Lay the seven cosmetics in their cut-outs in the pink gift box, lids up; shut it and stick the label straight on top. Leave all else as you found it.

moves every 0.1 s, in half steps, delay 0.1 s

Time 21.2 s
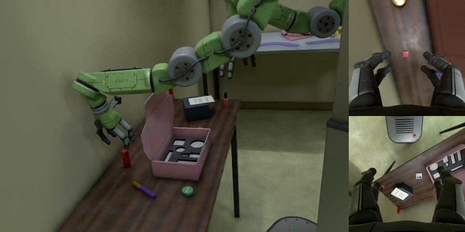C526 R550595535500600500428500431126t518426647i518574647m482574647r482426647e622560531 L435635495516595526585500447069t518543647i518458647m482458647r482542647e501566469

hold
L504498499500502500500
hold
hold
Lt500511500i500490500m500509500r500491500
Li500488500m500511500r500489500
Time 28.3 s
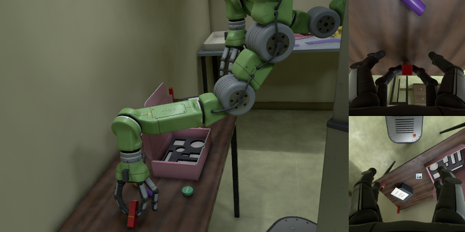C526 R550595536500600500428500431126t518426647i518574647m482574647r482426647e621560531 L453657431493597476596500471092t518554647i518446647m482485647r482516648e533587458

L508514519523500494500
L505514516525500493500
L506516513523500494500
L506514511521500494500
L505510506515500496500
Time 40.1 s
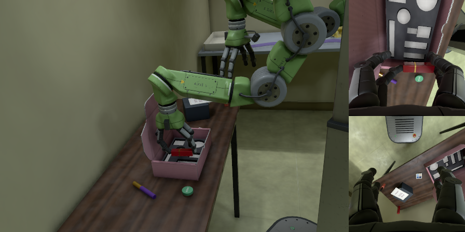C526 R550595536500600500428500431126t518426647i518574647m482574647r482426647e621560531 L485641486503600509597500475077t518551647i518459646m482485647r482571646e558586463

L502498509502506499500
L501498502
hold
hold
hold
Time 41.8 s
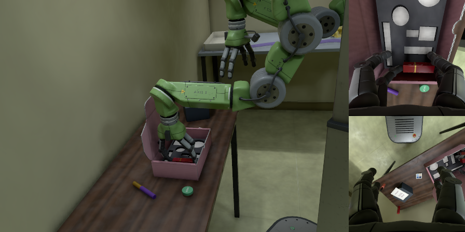C526 R550595536500600500428500431126t518426647i518574647m482574647r482426647e621560531 L484653486503600510596500472077t518551647i518459646m482485647r482571646e558587463

L502504499
hold
hold
L503498500
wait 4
L503500497
L503502497502502499500
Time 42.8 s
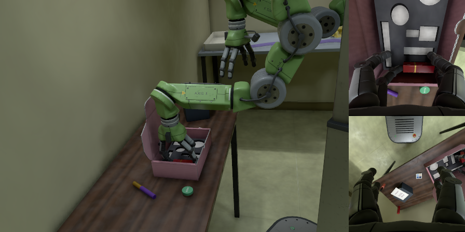C526 R550595536500600500428500431126t518426647i518574647m482574647r482426647e621560531 L484654486503600509596500472077t518551647i518459646m482485647r482571646e558587463

L503502497
hold
hold
L503500500
L503502500
L502504499
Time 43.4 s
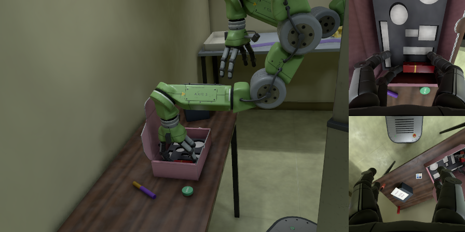C526 R550595536500600500428500431126t518426647i518574647m482574647r482426647e621560531 L485654486503599510596500471077t518551647i518459646m482485647r482571646e558587463

L502504499
L502504499
L503506500
hold
L503504500
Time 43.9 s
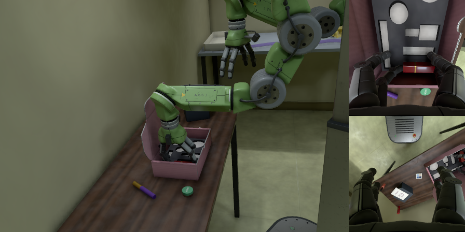C526 R550595536500600500428500431126t518426647i518574647m482574647r482426647e621560531 L485656485503599510596500471077t518551647i518459646m482486647r482571645e558587463

hold
hold
hold
L503500500
hold
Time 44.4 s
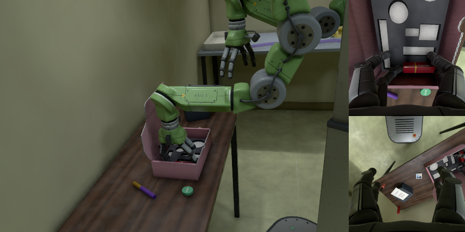C526 R550595536500600500428500431126t518426647i518574647m482574647r482426647e621560531 L484656485503599510596500471077t518551647i518459646m482486647r482571645e558587463

L503498500
L502496499
L502496496
L501498494
L501498494
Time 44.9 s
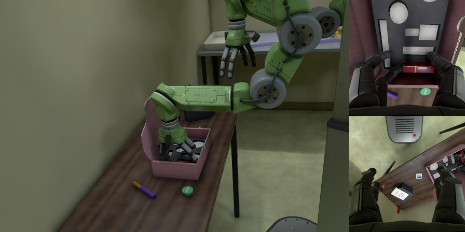C526 R550595536500600500428500431126t518426647i518574647m482574647r482426647e621560531 L485655485503599510596500471077t518551647i518459646m482486647r482571645e558587463

hold
hold
hold
L502500499
L502502499
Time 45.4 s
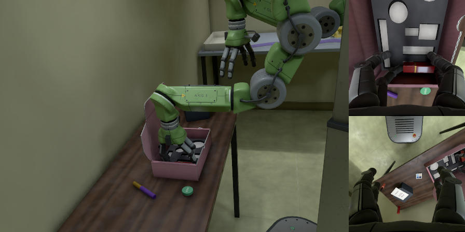C526 R550595536500600500428500431126t518426647i518574647m482574647r482426647e621560531 L484655484503599510596500471077t518551647i518459646m482486647r482571645e558587463

L502502499
L502502499
hold
Lm500502499r500495501
Lr500491502
Lr500488503
hold
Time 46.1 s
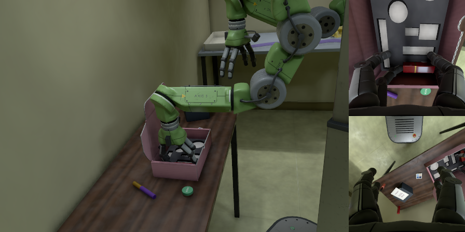C526 R550595536500600500428500431126t518426647i518574647m482574647r482426647e621560531 L484656484503599510596500471077t518551647i518459646m482485647r482571645e558587463

hold
L501498502m500503499r500489503
L501496502
L501496504
Lm500504499r500498501
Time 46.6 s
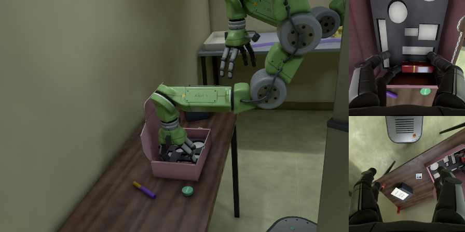C526 R550595536500600500428500431126t518426647i518574647m482574647r482426647e621560531 L484656484503599510596500471077t518551647i518459646m482482648r482568646e558587463

L503498503m500504499
Lm500503499
Lr500496501
Lr500494501
L503500500m500502499r500493502
